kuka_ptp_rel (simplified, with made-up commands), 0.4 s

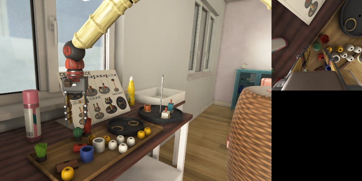R joints -15 52 23 56 0 48 68, 750 188 102, -1 -1 -100, -80 -60 1, 47. Torso joints 328. Base. Camera 197 611 361, 53 -83 -19, -84 -54 4

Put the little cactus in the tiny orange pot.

PTP_REL {A1 -0.06, A2 0.38, A3 -0.07, A4 -0.29, A5 -0.03, A6 0.01, A7 0.07}
